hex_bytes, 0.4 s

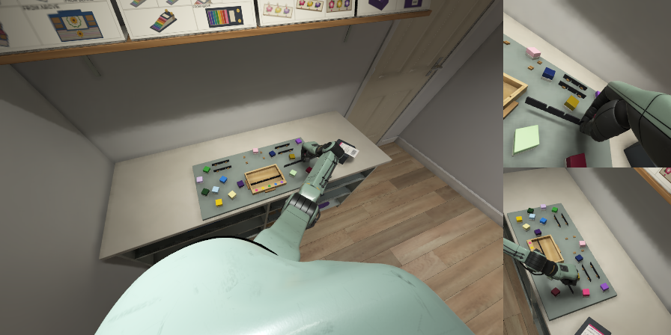R 308 752 641, -2 99 10, -18 -11 98, 0, tips 19 50 148, 22 65 150, 8 52 81, -14 49 72. Base. Camera 826, 0 79 61, 100 0 0

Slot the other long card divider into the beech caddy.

B9F77A79F7F580F821FFF8008008008008008008008017D87FF80B7E1800800800
